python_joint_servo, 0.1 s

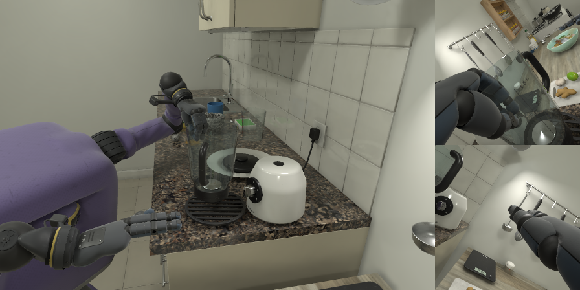R joints 99 34 -75 119 -141 44 -115, 550 27 118, 33 55 -77, 62 48 62, 26, tips 52 88 63, 26 130 85, 7 130 85. L joints 141 94 -75 131 -81 79 -149, 407 361 214, 33 -13 -94, -92 20 -35, 0, tips 17 -36 105, 26 -50 107, 7 -50 107. Torso joints 201. Camera 881 -227 482, -52 77 -37, 83 56 0
right.servo_j([1.730, 0.595, -1.311, 2.071, -2.465, 0.772, -2.002])
right.gripper.move(0.026)
right.move_thumb(0.052, 0.088, 0.063)
right.move_index(0.026, 0.130, 0.085)
right.move_middle(0.007, 0.130, 0.085)
left.servo_j([2.468, 1.643, -1.310, 2.286, -1.414, 1.375, -2.606])
left.gripper.move(0.000)
left.move_thumb(0.017, -0.036, 0.105)
left.move_index(0.026, -0.050, 0.107)
left.move_middle(0.007, -0.050, 0.107)
torso.move(0.201)

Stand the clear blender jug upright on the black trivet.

right.servo_j([1.732, 0.618, -1.309, 2.084, -2.453, 0.771, -2.007])
right.move_thumb(0.052, 0.089, 0.064)
right.move_index(0.026, 0.129, 0.086)
right.move_middle(0.007, 0.129, 0.085)
left.servo_j([2.470, 1.649, -1.309, 2.288, -1.417, 1.364, -2.606])
left.move_thumb(0.022, -0.068, 0.087)
left.move_index(0.026, -0.028, 0.093)
left.move_middle(0.007, -0.037, 0.100)
